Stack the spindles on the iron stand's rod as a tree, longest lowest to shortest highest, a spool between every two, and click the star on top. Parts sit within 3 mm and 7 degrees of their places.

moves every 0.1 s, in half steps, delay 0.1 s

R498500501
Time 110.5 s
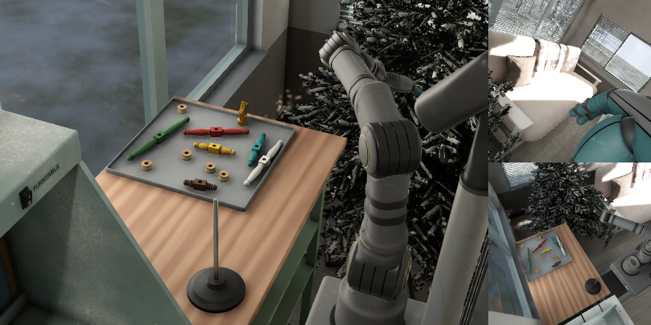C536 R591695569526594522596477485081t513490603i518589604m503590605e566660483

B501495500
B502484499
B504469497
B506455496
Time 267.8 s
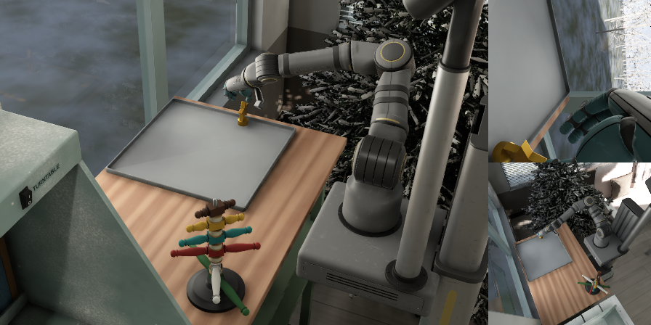C536 R505755672519582553405500532029t513519604i518560605m503560605e595696619

R501532536
hold
hold
R498502501
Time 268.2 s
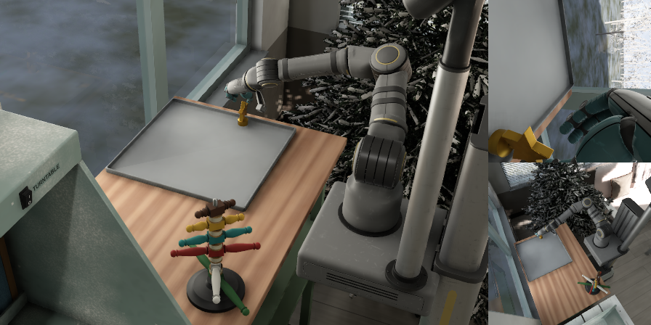C536 R505759677519581555405501531029t513519604i518560605m503560605e594699620

hold
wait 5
R501514504e494498499
R503530510500502500500e487496500
R504542515e487502503
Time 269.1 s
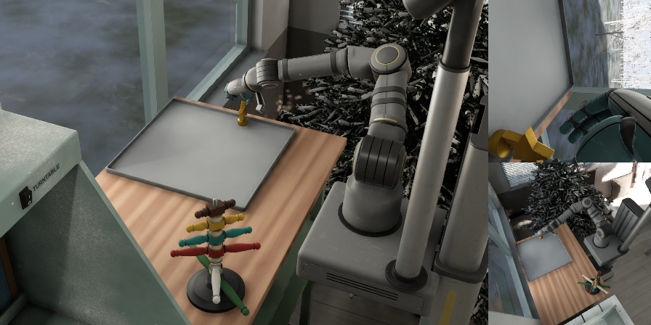C536 R505760677518581556405500531029t513519604i518560605m503560605e593699620

R504546515t500502500i500498500m500498500
R504544512t500505500i500496500m500496500
R502540509i500496500e491512508
R501528504t500502500i500499500m501500500e493506503
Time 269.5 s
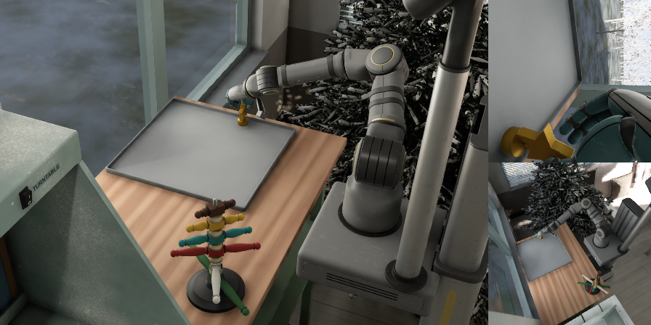C536 R506767679519581555405500532023t513521604i518558605m503557605e591700621

Rt501512497i500492498m500497499e496500501
Rt500502500i500499500m500499500
Rt501509497i500494498m500496499
Rt499497501i500501501m500500501
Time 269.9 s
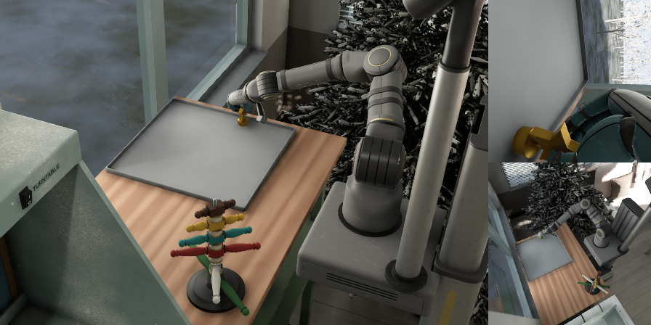C536 R506770680519581555405500532014t513528603i518553604m504555604e591700621

Rt499500501i500498501m500497501
Rt499494502i500504501m500497501
Rm500495500
Rm500495500
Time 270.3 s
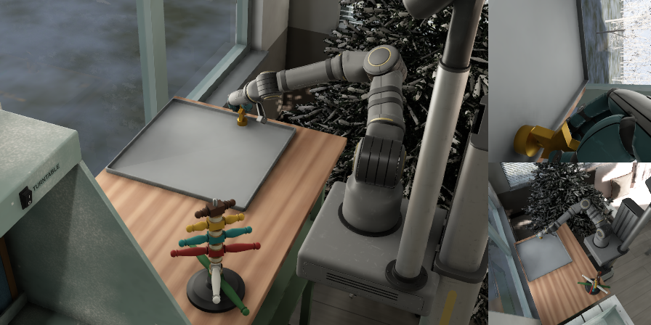C536 R506770680519581555405500532014t513526604i518554605m504552605e591700621

Rm500495500
Rm500495500
Rm500495500
Rt500503499
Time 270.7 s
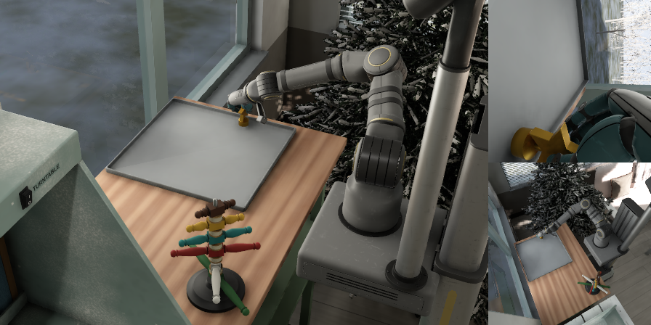C536 R506770680519581555405500532015t512524605i518556605m504546606e591700621

Rt502516496i500492498m500496498
Rt503527489i499484495m500493495
Rt504531485i499481492m501489493
Rt502527486m501487491
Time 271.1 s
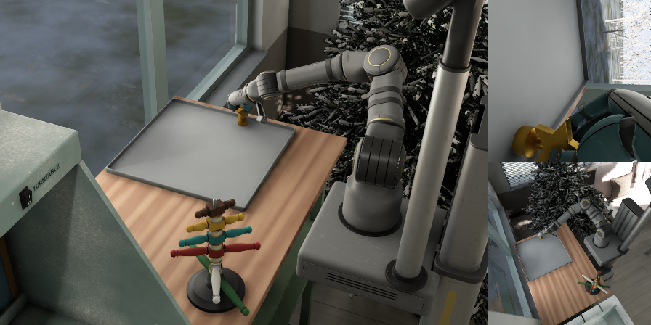C536 R506770680519581555405500532006t514530603i517551604m503546606e591700621

Ri500483493m500485492
Rt501526487i500484494
hold
Ri499485494
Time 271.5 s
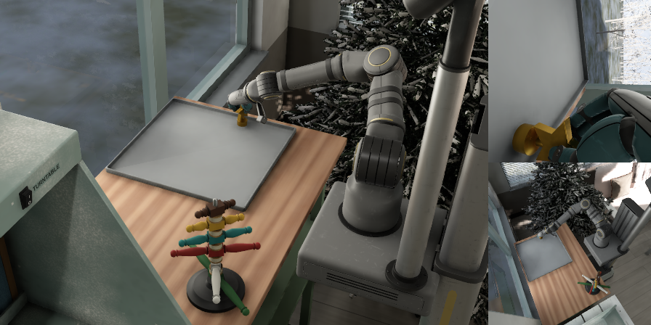C536 R506770680519581555405500532005t515530604i518550604m506546606e591700621

hold
hold
hold
R500502503
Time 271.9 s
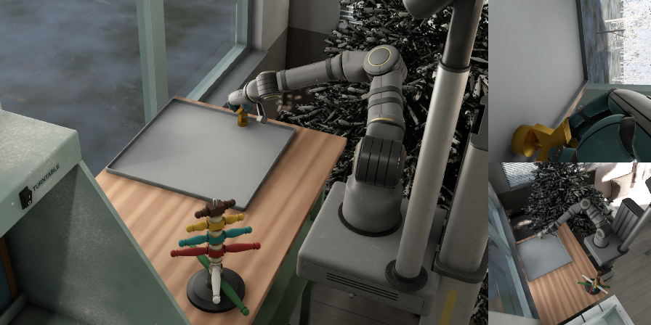C536 R506770680519581555405500532005t515530604i519549604m506546606e591700621

hold
hold
Ri498486494m498485491
hold
hold
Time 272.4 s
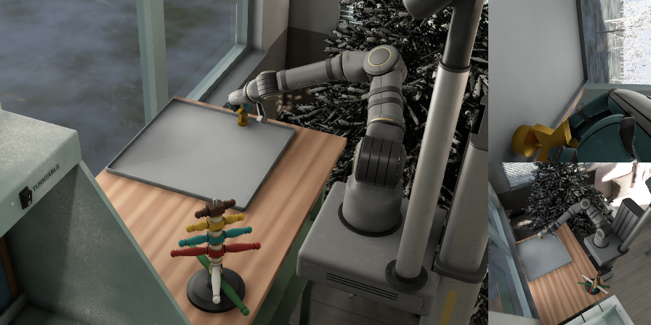C536 R506770680519581555405500532005t514530604i519549604m505546606e591700621

R500478500
R500456497
R498426478501498502500
R496410454500494500500
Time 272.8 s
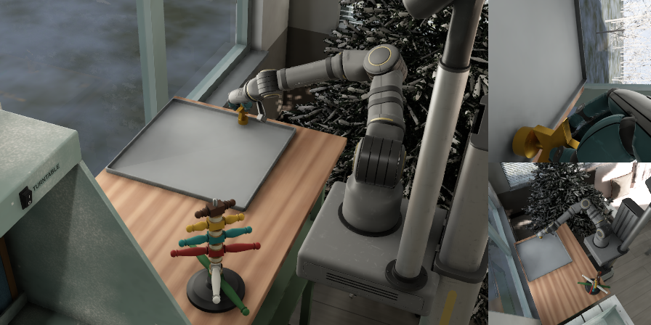C536 R506766680519581555405500532005t514530604i519550604m503546605e591697620

R493412418500490500500
R492424388500484500500e529436453
R491438368500482500500e532442451
R492444360500480500500e531446449
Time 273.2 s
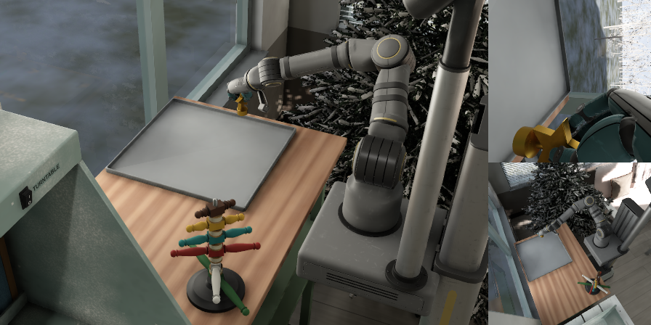C536 R505753667515581557404500526005t514530604i519550604m503546605e595687613

R491448358500480500500e527450447
R491448355499480498500e525456449
R491448355499480498500e523464453
R491448355499480498500e523472458
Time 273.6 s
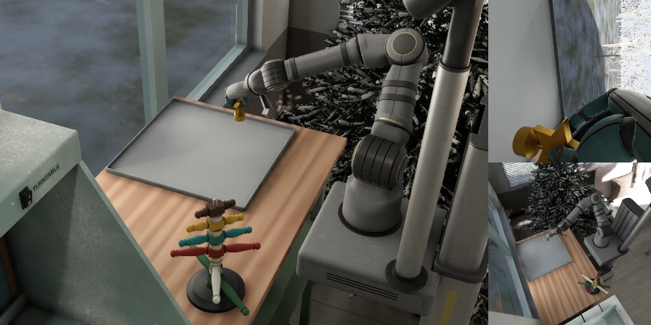C536 R504745646509581558401499516005t514530604i519550604m503546605e600680605

R492448357500480500500e522480467
R491448358500480500500t501527487i498486493e518486475
R491446358500480500500e513492484
R491446358500480500500e505494491
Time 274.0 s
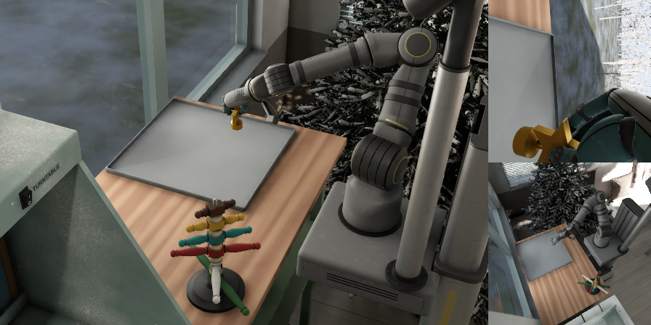C536 R502737623503581559400500506005t513530604i517550604m503546605e603677600

R489446357499480498500e496496495
R489446357499480498500e487494497
R489446357498480501500e477490498
R491444355498480501500e469484494
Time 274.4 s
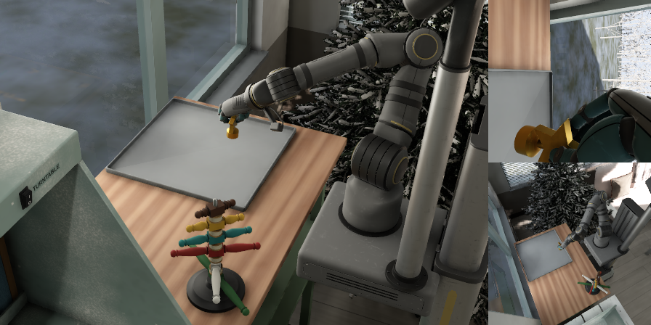C536 R500729602497581559400500495005t513530604i516549603m503545605e601676599

R492444357498480501500e461480490
R491446358499480498500e453476484
R491446358499480498500e450472476
R491446358500480500500t500527487e448468468
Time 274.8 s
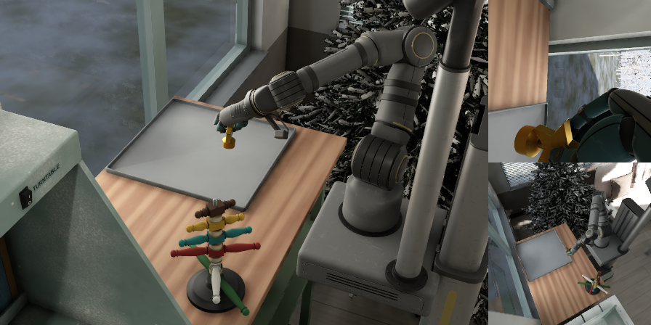C536 R499720579491581558401500485005t513530604i516549603m503545605e595672597

R491446358498480501500e449466459
R491446358498480501500e448466449
R491446358497480500500e451466442
R492446357499480498500
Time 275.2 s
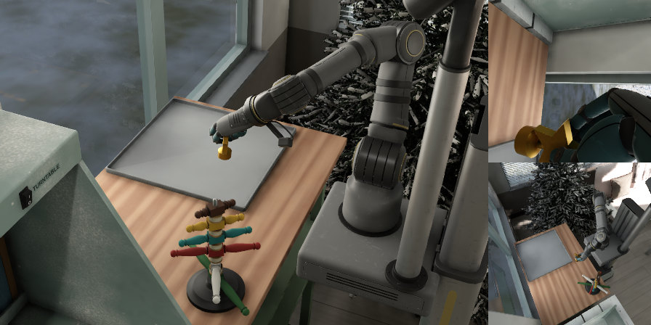C536 R497712557485581557403500474005t513530604i516549603m503546605e587667590

R491446358500480500500
R491450358500480500500
R490464361498480501500
R492480370498482501500
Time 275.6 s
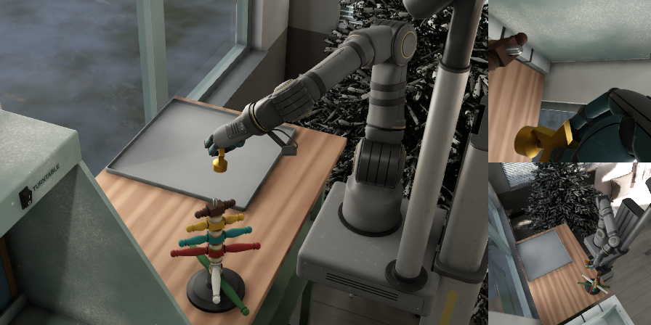C536 R495704535479581555406500465005t513530604i516549603m503546605e581662577

R493496393
R495506421498492501500
R496508454
R498506478
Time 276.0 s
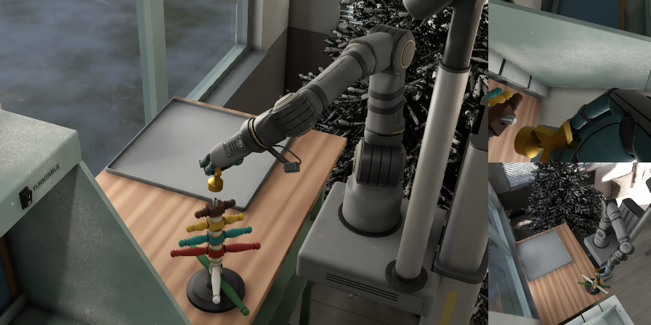C536 R494703518475581553409500459005t513530604i516549603m503546605e578660567

R498502494500498500500
hold
hold
hold
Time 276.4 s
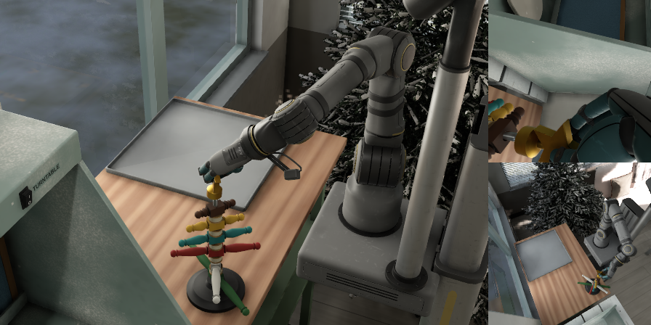C536 R494703516475581553409499458005t512530604i516549603m503546605e578660566

hold
Rt499527487m501485491
hold
R498498504
hold
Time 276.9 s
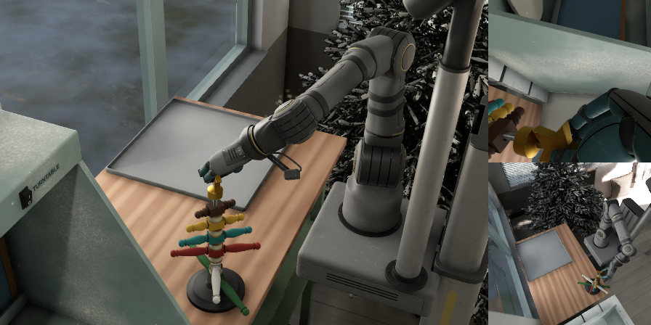C536 R494703516475581553409500458005t511529604i517548603m505546605e578660566

hold
Rt501528486i500489495
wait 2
R500502503
R500506500
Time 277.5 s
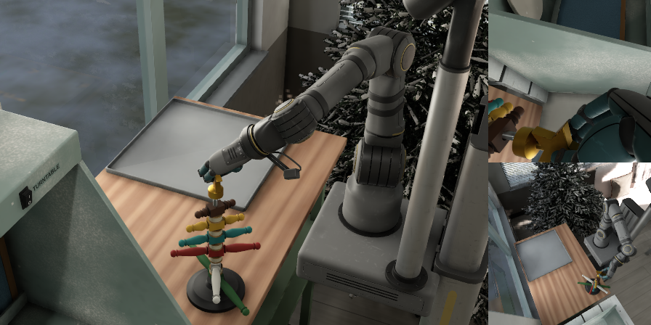C536 R494703517475581553409499458005t511529604i517548603m505546605e578660566

R500512500
R500514500t502528486m499484490
R500514500
R498514501
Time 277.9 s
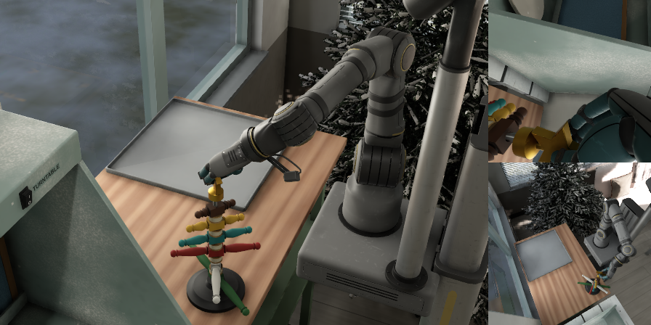C536 R494705516475581553409500458005t511529604i517548603m505546605e578660565

R498516501
R500516503
R500516503
R500514503
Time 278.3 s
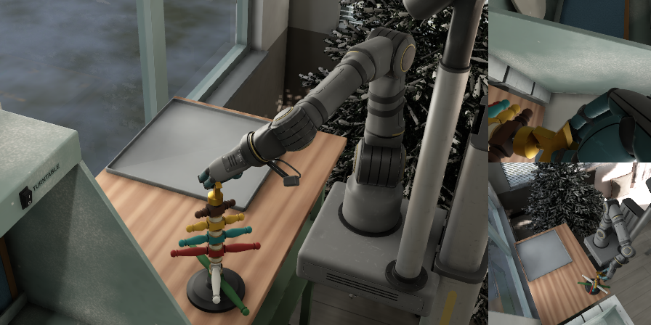C536 R494708516475581553409500458005t511529604i517548603m504546605e578660565

R500514503
R500516503t503528486i500489496
R500518503
R500522503
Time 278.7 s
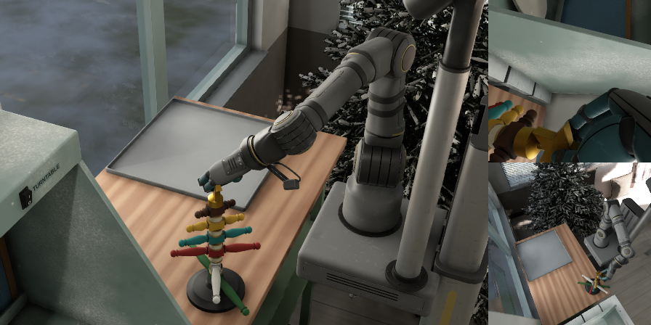C536 R494709516474581553409499458005t510530604i517548603m504547605e578660565

R497500503500500500500
R498498504t507529485i500486494m500488494
hold
hold
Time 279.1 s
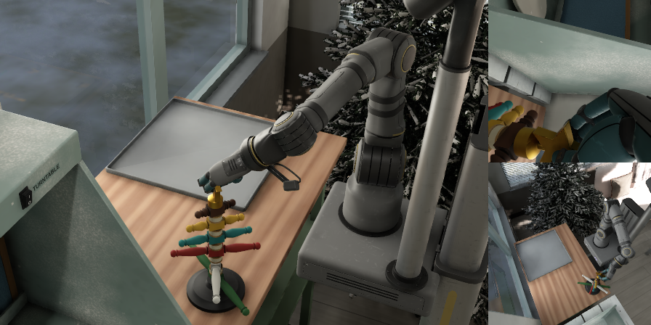C536 R494709516474581553409499458005t511530604i517548603m503547605e578660565

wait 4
R499498506t504529485m502487494
hold
R498496504
R500496503
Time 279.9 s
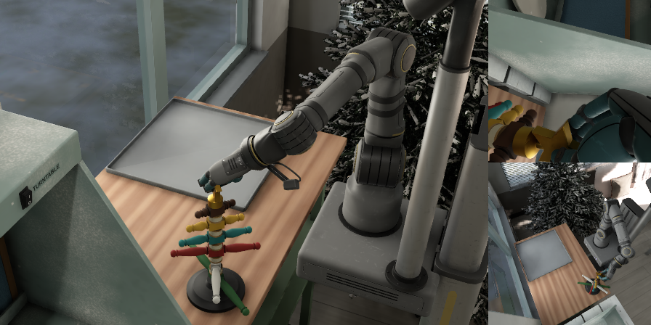C536 R494709516474581553409499458005t512530604i518548603m507547606e578660565

R500496503
hold
R500496503
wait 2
Rt501520492i499491496m497490495
Rt500505498i500498499m499498499
Rt500499500i500501500m501501500
Rt500499500i500501500m501501500
Rt500499500i500502500m501502500
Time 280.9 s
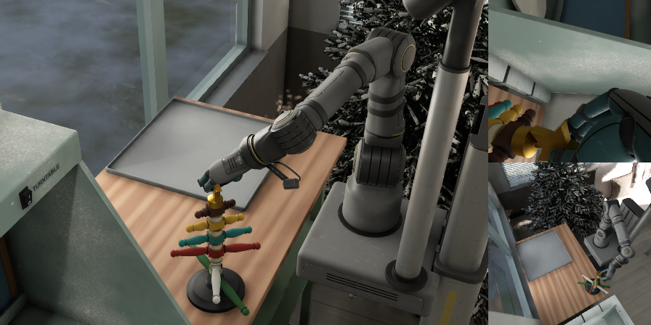C536 R493708516474581553409499458009t513528604i518550604m507549606e578660565

hold
Rt500499499
Rt500499500i500499500
R502496499t500495500i500503500m501505499
R507482489t500490500i500511501m500509499
R513464474t500485501i500517502m499515500
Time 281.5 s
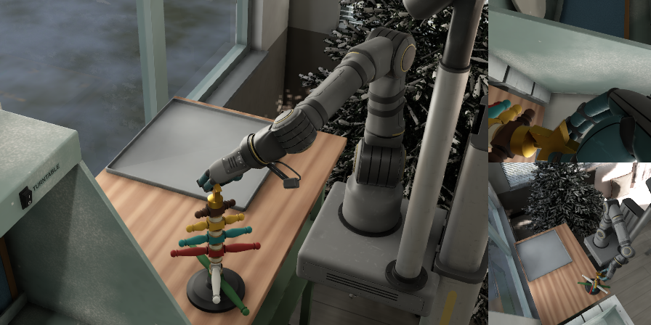C536 R494707516474581553409499458019t513523604i518555604m508554605e578660565

R522440457t500484500i500518501m498516500
R527422442i499511501
R532414435t500494500i499505500m497507499
R531416436
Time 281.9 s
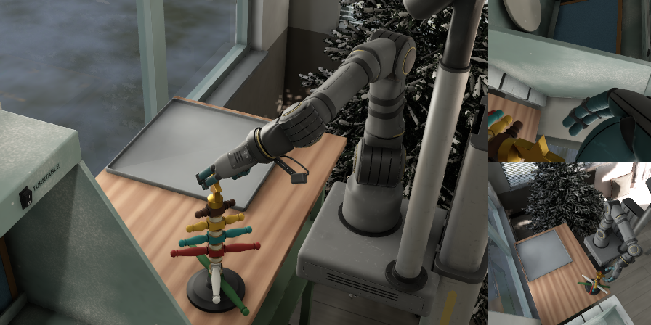C536 R497697508474581553409499458050t513508604i518571606m505570605e578660560

R525430449
R519448464
R512468480
hold
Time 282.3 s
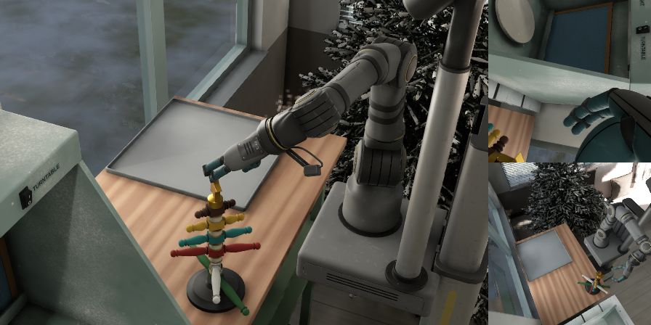C536 R501688500474581553409499458052t513507604i517572606m504572605e577661555

hold
hold
hold
hold
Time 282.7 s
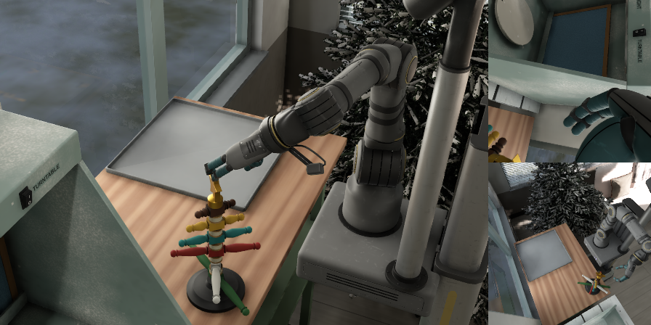C536 R501687500474581553409499458052t513507604i517572606m504572605e577661554

hold
hold
hold
hold
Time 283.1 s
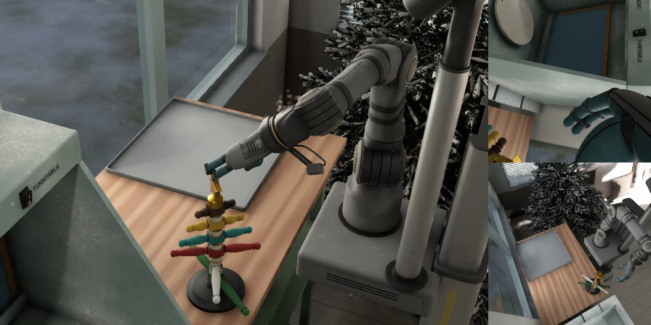C536 R501687500474581553409499458052t513507604i517572606m504572605e577661554

hold
hold
hold
hold
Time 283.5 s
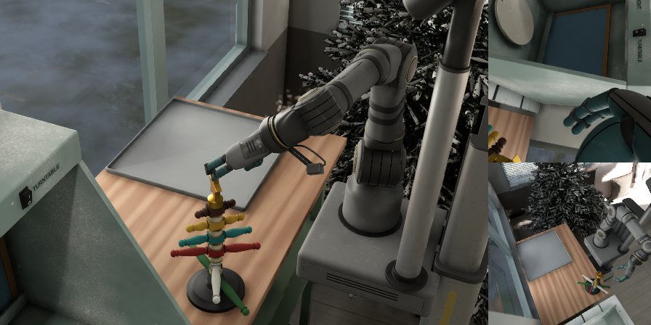C536 R501687500474581553409499458052t513507604i517572606m504572605e577661554

done
